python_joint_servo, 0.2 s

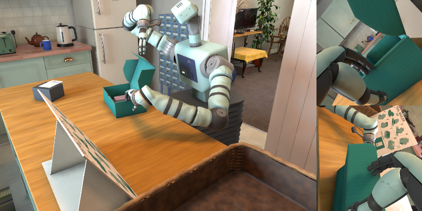R joints 123 63 -59 120 133 -86 62, 370 -18 272, 0 -1 -100, 55 83 -1, 70, tips 13 -2 104, 18 80 106, 3 80 105. L joints 48 56 -18 99 140 -76 -31, 512 149 76, 5 -53 -85, -9 84 -53, 44, tips 13 -11 105, 18 -67 105, 4 -68 105. Torso joints 175. Base. Camera 825 1113 522, -39 -82 -41, -90 43 -1
right.servo_j([2.147, 1.104, -1.033, 2.100, 2.318, -1.496, 1.088])
right.gripper.move(0.070)
right.move_thumb(0.013, -0.002, 0.104)
right.move_index(0.018, 0.080, 0.106)
right.move_middle(0.003, 0.080, 0.105)
left.servo_j([0.831, 0.976, -0.320, 1.734, 2.446, -1.327, -0.550])
left.gripper.move(0.044)
left.move_thumb(0.013, -0.011, 0.105)
left.move_index(0.018, -0.067, 0.105)
left.move_middle(0.004, -0.068, 0.105)
torso.move(0.175)
base.move(0.000, 0.000, 0.000)

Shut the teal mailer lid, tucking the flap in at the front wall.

right.servo_j([2.124, 1.087, -1.059, 2.088, 2.260, -1.483, 1.105])
right.move_thumb(0.013, -0.002, 0.105)
right.move_index(0.018, 0.080, 0.105)
left.servo_j([0.822, 0.966, -0.323, 1.727, 2.437, -1.326, -0.562])
